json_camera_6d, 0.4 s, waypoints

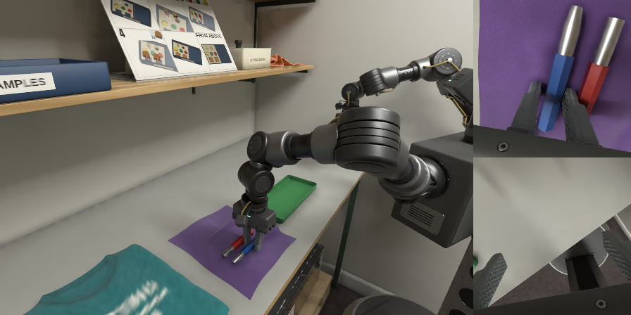R 465 -72 1127, -1 92 39, 90 -16 40, 110. L 45 242 737, -1 92 39, -78 -25 57, 26. Camera 527, 1 -92 -39
{"right": {"position": [0.465, -0.072, 1.127], "rotation": [-0.434, -0.357, 0.827, 0.901, -0.163, 0.402], "gripper": 0.110}, "left": {"position": [0.045, 0.242, 0.737], "rotation": [-0.620, 0.299, -0.725, -0.784, -0.253, 0.566], "gripper": 0.026}}

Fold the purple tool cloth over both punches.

{"right": {"position": [0.465, -0.073, 1.127], "rotation": [-0.435, -0.357, 0.827, 0.900, -0.164, 0.403], "gripper": 0.110}, "left": {"position": [0.060, 0.224, 0.712], "rotation": [-0.620, 0.305, -0.723, -0.785, -0.247, 0.568], "gripper": 0.040}}
